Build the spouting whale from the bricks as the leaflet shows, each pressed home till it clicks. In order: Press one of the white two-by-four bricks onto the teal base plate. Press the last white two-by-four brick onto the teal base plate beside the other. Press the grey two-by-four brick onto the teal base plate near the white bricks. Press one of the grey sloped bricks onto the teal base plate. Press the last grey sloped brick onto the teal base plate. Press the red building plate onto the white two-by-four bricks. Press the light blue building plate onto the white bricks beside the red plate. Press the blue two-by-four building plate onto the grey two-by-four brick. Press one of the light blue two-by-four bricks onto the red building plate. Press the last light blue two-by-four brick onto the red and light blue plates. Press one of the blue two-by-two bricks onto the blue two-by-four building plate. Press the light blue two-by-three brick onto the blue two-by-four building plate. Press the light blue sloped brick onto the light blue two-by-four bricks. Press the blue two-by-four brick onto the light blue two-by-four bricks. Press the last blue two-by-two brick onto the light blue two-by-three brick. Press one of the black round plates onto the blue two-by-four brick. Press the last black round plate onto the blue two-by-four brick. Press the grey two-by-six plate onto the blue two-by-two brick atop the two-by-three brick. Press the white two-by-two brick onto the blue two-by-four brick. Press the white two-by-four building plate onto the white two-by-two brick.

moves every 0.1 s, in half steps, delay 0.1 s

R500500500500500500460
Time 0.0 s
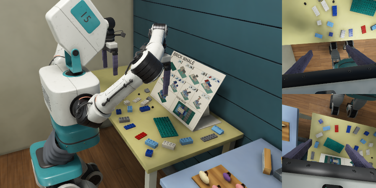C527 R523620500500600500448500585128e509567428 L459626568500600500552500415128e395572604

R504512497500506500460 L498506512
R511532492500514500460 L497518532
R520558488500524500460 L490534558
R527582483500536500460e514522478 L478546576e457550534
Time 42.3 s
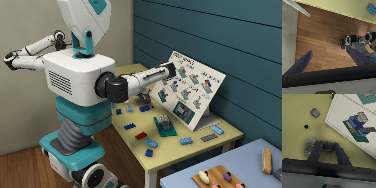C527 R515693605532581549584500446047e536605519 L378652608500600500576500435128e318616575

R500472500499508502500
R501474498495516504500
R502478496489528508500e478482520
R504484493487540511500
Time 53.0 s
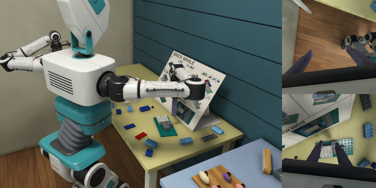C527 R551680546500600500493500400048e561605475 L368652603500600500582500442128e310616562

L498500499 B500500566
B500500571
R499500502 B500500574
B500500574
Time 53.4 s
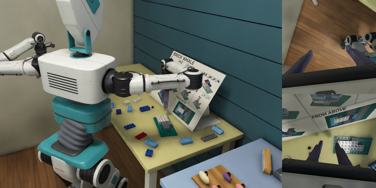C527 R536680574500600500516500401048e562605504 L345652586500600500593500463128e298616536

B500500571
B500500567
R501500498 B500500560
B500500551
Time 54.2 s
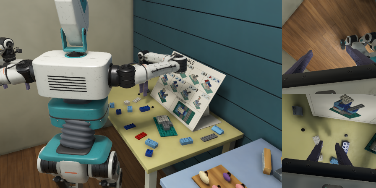C527 R507680602500600500545500410048e553605544 L321652558500600500600500492128e292616495

hold
hold
hold
R504500514500514500500
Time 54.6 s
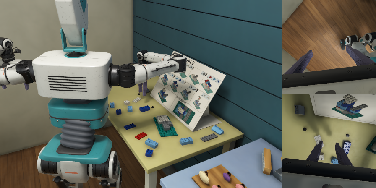C527 R507680603500600500545500411048e553605544 L321652558500600500600500492128e292616496

R508502527500528500500
R512502542500542500500
R516502556500556500500
R518504564500564500500
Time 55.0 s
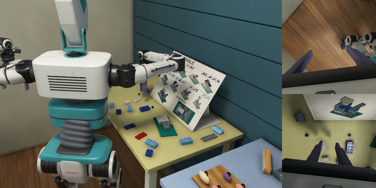C527 R509680610500600500521500402048e550605549 L321652558500600500600500492128e292616496

R517504566501564498500
R517504566503564499500
R518504564503564499500
R518506564501566498500
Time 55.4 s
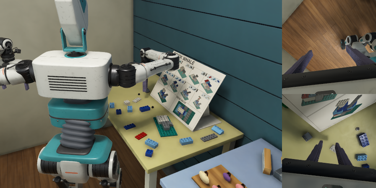C527 R513681624500600500471500404048e543607557 L321652558500600500600500492128e292616496

R518508564500566500500
R518510564503562499500
R518512559503558499500
R513514545501548498500
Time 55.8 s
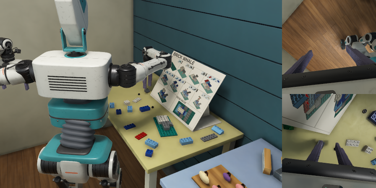C527 R517683638500600500430499429048e532609566 L321652558500600500600500492128e292616496

R507514529501534498500
R506508514503518499500
hold
hold
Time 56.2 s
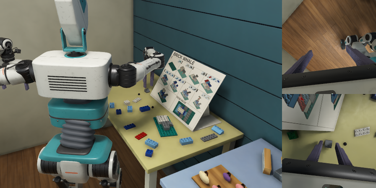C527 R519685643500600500416500446048e527610569 L321652558500600500600500492128e292616496

hold
R499522502
R497542501500498500500
R497550501
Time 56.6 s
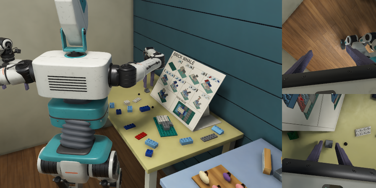C527 R518690643500600500416500445048e527612569 L321652558500600500600500492128e292616496

R500544500
R500528500
hold
hold
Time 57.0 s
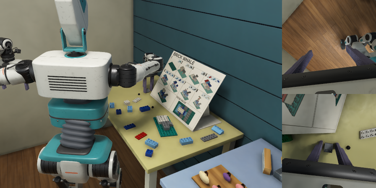C527 R518696644500600500416500445048e525615570 L321652558500600500600500492128e292616496

R498500499500500500460
R500500500500500500460
R500500500500500500460
R500500500
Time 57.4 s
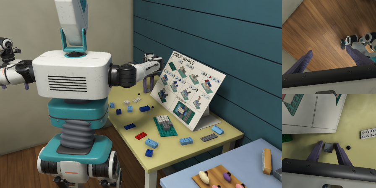C527 R518696643500600500416500445032e525615570 L321652558500600500600500492128e292616496

R500500500500500500460
R500500500500500500490
R500500500500500500490
R500500500500500500490
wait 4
R498488499500488500500
R496474495500472500500
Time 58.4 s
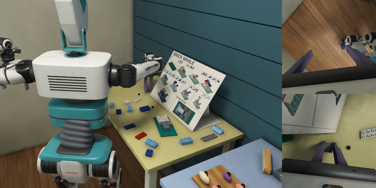C527 R518696643500600500417500444030e526615570 L321652558500600500600500492128e292616496

R491470486500454500500
R485474476500438500500
R482478470500430500500e534478479
R479482466498428499500
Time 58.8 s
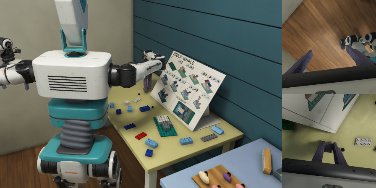C527 R516690640500600501445501417030e532611566 L321652558500600500600500492128e292616496

R477484466498428499500
R477486466499430502500
R477488466499430502500
R477490466498428499500
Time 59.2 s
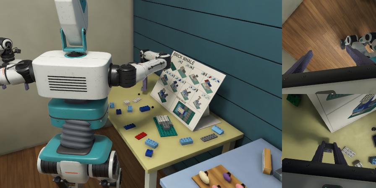C527 R511686632500600500496500400030e538608562 L321652558500600500600500492128e292616496

R477490466498428499500
R477490466499428502500
R476492465499428502500
R476492465500428500500
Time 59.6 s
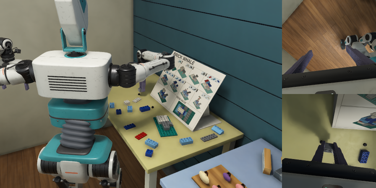C527 R505684623500600500556500417030e542608558 L321652558500600500600500492128e292616496

R476492465500428500500
R476492465497428501500
R476494465497428501500e511490492
R477494466500428500500
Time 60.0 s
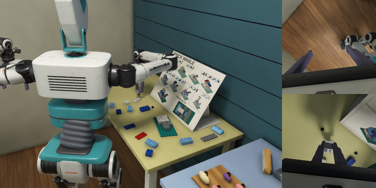C527 R501683617500600500588500453030e544606556 L321652558500600500600500492128e292616496

R477494463500428500500
R477494463497428501500
R477494466497428501500
R476496465500428500500
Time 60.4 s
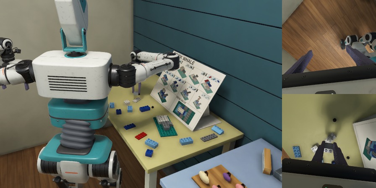C527 R496681608500600500600500506030e546606553 L321652558500600500600500492128e292616496

R476496465500428500500
R476496465499428502500
R476496465497428501500e502492496
R477498463498428499500
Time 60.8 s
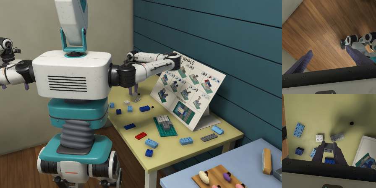C527 R490680601500600500581500558030e547605552 L321652558500600500600500492128e292616496

R476498465500428500500
R478500464499428502500
R477500466499428502500
R477502466500432500500
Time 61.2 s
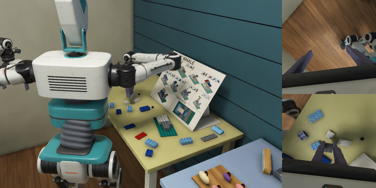C527 R485680592500600500532500595030e548605551 L321652558500600500600500492128e292616496

R481506472498446499500
R487508482498460499500
R495506493500478500500
hold
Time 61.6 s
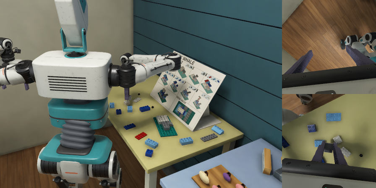C527 R482681587501600500502500600030e547606552 L321652558500600500600500492128e292616496

R500500500
hold
hold
B500500494
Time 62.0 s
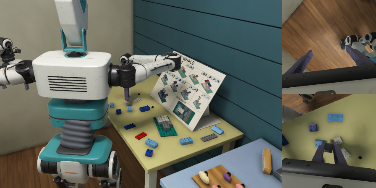C527 R482681587500600500501500600030e547606552 L321652558500600500600500492128e292616496

B500500485
B500500474
R503500499 L502500501 B500500463
B500500453
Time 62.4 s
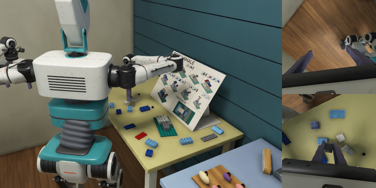C527 R489681583500600500509500600030e552606543 L326652566500600500599500485128e292616506

L502500501 B500500445
B500500439
B500500433
B500500427
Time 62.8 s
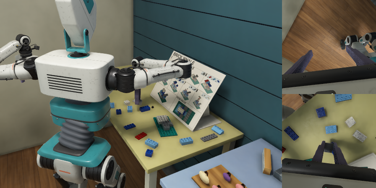C527 R504681570500600500527500596030e558606519 L341652583500600500594500467128e297616531

R501500498 L502500501 B500500424
B500500423
B500500423
B500500424
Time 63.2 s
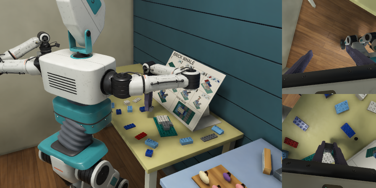C527 R520681549500600500549500587030e560606486 L365652601500600500584500446128e309615561

B500500427
B500500432
B500500438
B500500446
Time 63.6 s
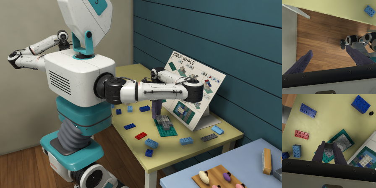C527 R529681528500600500566500575030e555606458 L389652612500600500571500429128e326615584

L497500501 B500500454
R499500502 B500500463
B500500473
B500500484
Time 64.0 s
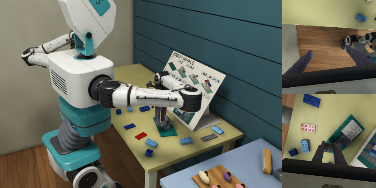C527 R532681516500600500575500567030e550606444 L402652615500600500562500421128e337616595

R501500503 L498500499
Re501494503
hold
L500500500
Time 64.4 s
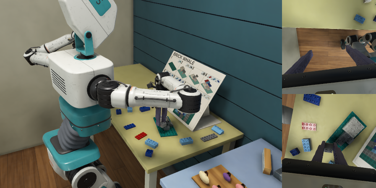C527 R532681515500600500575500566030e550605443 L403652616500600500561500421128e337615596

hold
hold
R498502508500486500500
R496504516500470500500
R495506527500452500500
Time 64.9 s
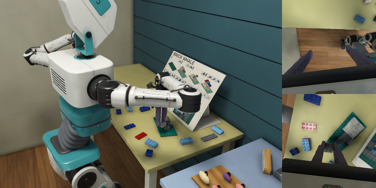C527 R532682517500600500570500571030e550605445 L403652615500600500561500421128e337615596

R493508535500440500500
R492510537500434500500
R492510537500432500500
R492512537502434501500
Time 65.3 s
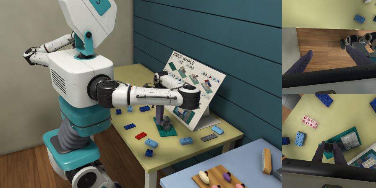C527 R530684525500600500525500597030e551607454 L403652616500600500561500421128e337615596

R491512534502436501500
R494512524500448500500e499500527
R496510516500464500500e500498518
R500506509500480500500e500500509
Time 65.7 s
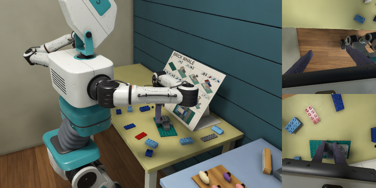C527 R529686531500600500486500599030e551607460 L403652616500600500561500421128e337615596

Re500498504
hold
hold
R500502496
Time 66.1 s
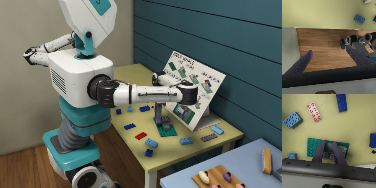C527 R529687531500600500483500599030e550607460 L403652616500600500561500421128e337615596

R503504495503500499500
R502506496
R500508500500500500500
R500518500
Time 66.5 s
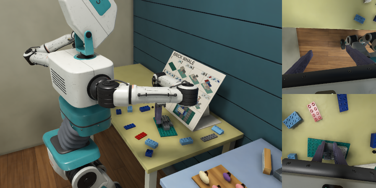C527 R529688530500600501483499599030e551608459 L403652615500600500561500421128e337615596

R500528500
R501526503
R503516506
R503510504
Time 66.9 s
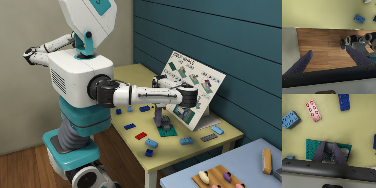C527 R529693531500600501483500599030e550610460 L403652615500600500561500421128e337615596

R502508501
R500506500
R498508499
R498514499499500502500
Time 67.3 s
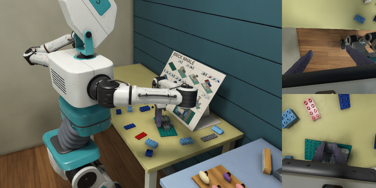C527 R530694531501600501483499599030e550611460 L403652615500600500561500421128e337615596

R499520497
R499524497498500504500
R501524498
hold
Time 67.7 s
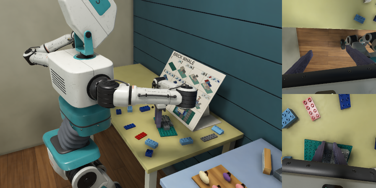C527 R530695531500600500483500598030e550611461 L403652615500600500561500421128e337615596

hold
R499512497
R499502497500500500510
R499500497
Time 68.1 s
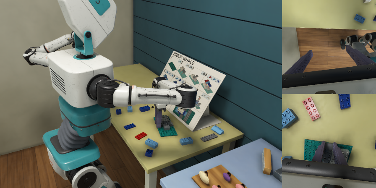C527 R530695531500600500483500598030e550611461 L403653615500600500561500421128e337615596

hold
hold
hold
hold
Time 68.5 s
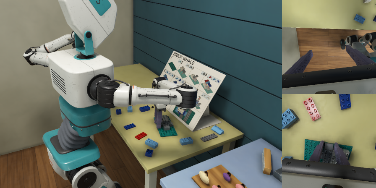C527 R530695531500600500483500598040e550611460 L403652616500600500561500421128e337615596

R500494500
R500474500500498500500
R494454495500492500500
R468448470500472500500
